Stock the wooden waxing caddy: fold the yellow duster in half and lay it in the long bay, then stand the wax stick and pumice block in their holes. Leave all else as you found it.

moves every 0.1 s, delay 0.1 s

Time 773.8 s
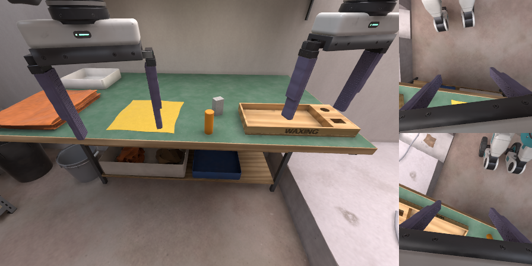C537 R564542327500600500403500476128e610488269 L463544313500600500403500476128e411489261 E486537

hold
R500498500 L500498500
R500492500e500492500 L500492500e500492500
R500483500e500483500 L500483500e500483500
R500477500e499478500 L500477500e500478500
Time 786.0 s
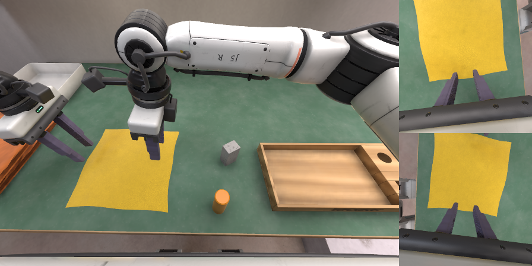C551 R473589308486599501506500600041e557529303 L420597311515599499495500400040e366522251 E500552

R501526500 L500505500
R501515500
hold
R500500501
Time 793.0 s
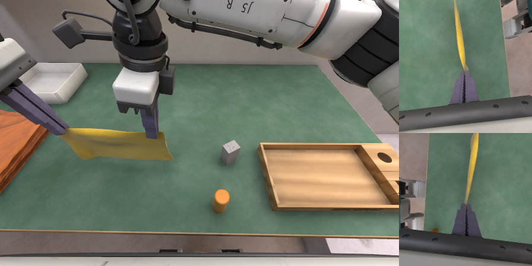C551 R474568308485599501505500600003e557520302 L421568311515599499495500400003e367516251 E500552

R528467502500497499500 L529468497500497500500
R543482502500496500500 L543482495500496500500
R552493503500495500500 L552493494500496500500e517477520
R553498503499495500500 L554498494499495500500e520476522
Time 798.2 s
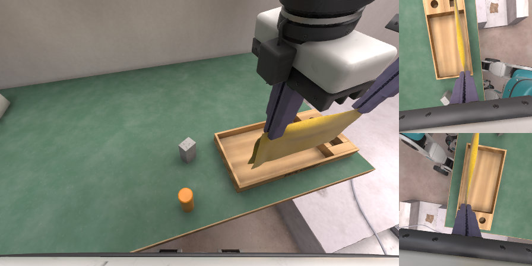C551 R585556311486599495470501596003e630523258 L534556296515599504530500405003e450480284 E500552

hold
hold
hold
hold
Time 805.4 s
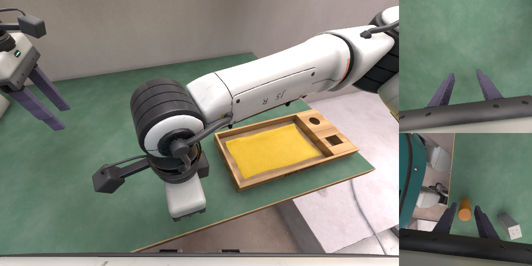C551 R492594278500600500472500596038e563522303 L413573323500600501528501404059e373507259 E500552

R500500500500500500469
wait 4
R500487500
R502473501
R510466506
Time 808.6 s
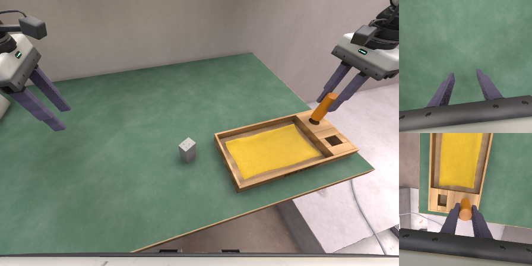C551 R597581341499600500472500596031e622527272 L413574323500600501528501404059e373507259 E500552

hold
hold
R499500500
hold
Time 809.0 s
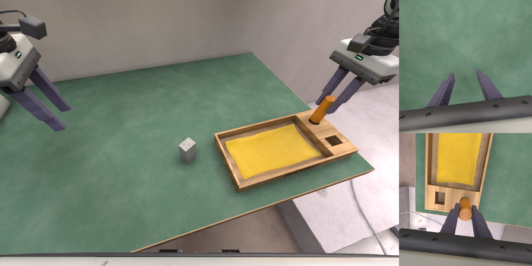C551 R598584342500600500472500596031e622528272 L413574323500600501528501404059e373507259 E500552

hold
hold
R499500500
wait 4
R501502499
R502504498
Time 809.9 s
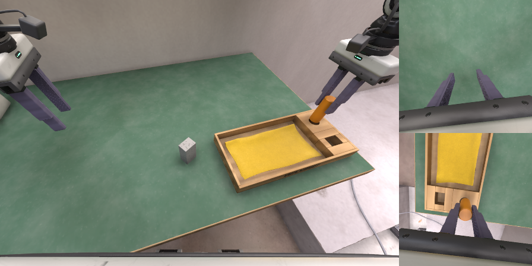C551 R598584342499600500472500596031e622528272 L413574323500600501528501404059e373507259 E500552

R501505498
R500505500
R500506500
R500506500
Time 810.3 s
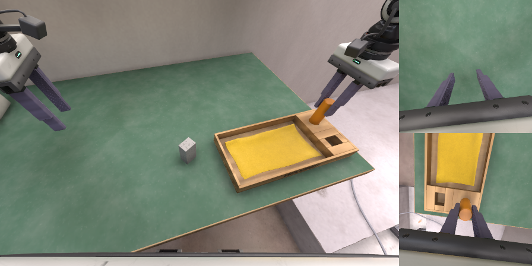C551 R598586342499600500472500596031e623529271 L413574323500600501528501404059e373507259 E500552

R500505500
R500505500
R500505500
R500505500
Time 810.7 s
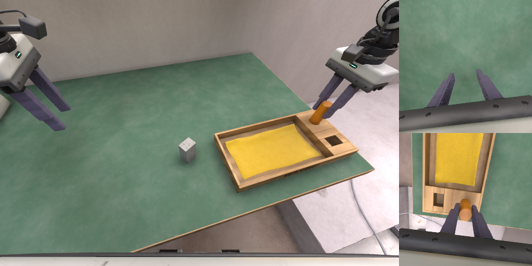C551 R598589342500600500472500596031e623530271 L413574323500600501528501404059e373507259 E500552

R500506500
R500506500
R500505500
R500505500
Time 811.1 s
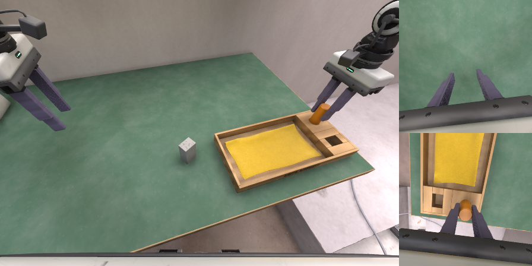C551 R598591342499600500472500596031e623531271 L413574323500600501528501404059e373507259 E500552

R500505500
R500505500
R500506500
R500508500
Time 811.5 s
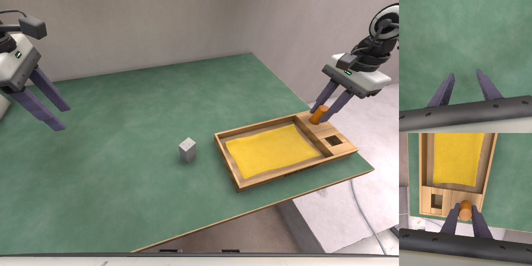C551 R598593342500600500472500596031e623531271 L413574323500600501528501404059e373507259 E500552

R500500500
hold
hold
hold
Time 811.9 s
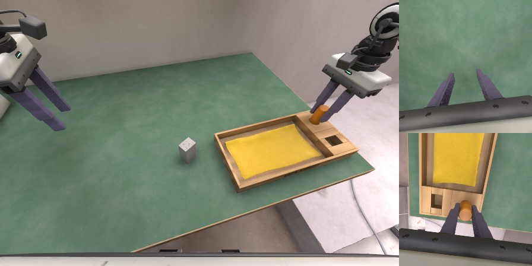C551 R598593342499600500472500596031e623531271 L413574323500600501528501404059e373507259 E500552

hold
hold
R500501500500500500517
hold
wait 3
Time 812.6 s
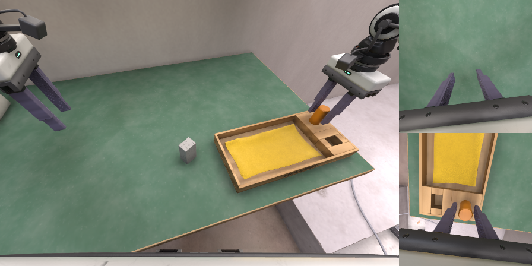C551 R598593342500600500472500596048e623531271 L413574323500600501528501404059e373507259 E500552

hold
R499497501
R499487501
R499475500
R494467497500499500500
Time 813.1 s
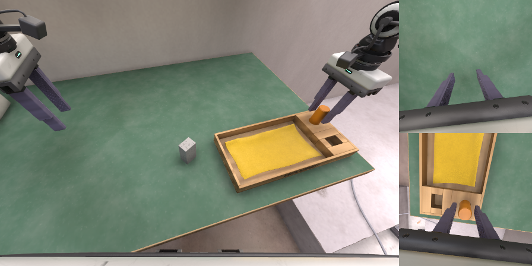C551 R598591342500600500472500596048e623531271 L413574323500600501528501404059e373507259 E500552

R485466495500498500500
R469479492500495500500
R456494488499493500503
R451502487499493500500
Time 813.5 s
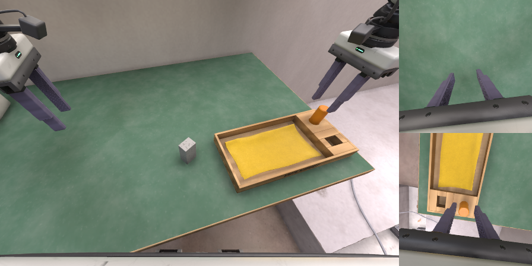C551 R591578340499600501468499595048e622527273 L413574323500600501528501404059e373507259 E500552

R451502487500493500500
R450502486500493500500
R449502486500493500500e484495516
R450502487500493500500
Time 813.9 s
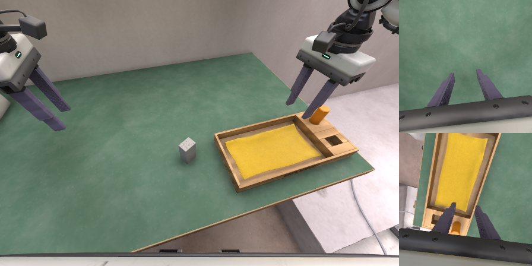C551 R569579334500600501458500591051e617527278 L413574323500600501528501404059e373507259 E500552

R451502487499493501500
R450502486499493501500
R450502486500493501503
R450502487500493500500
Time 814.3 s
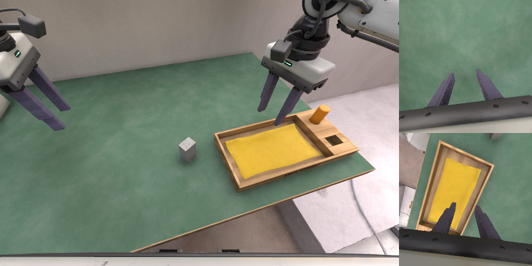C551 R547579329500600500449500586051e608525287 L413573323500600501528501404059e373507259 E500552

R450502487500493500500
R450502486500492501500
R451502486500492501500
R451502487500493500500
